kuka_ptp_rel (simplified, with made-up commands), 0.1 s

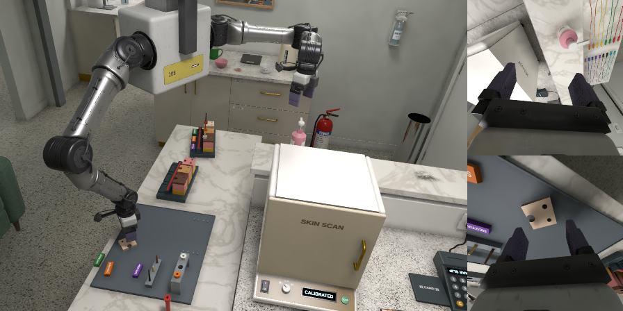R joints 38 58 -124 102 12 -37 32, 143 -366 68, 0 1 -100, -91 41 0, 68. L joints 87 47 -81 112 91 -97 65, 485 209 560, 0 0 -100, 0 100 0, 94. Torso joints 663. Base. Camera 1034 -961 1134, -48 68 -56, 78 62 7

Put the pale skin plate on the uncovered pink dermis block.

R: PTP_REL {A1 0.14, A2 -0.50, A3 -0.60, A4 -1.22, A5 -0.15, A6 0.99, A7 -1.40}
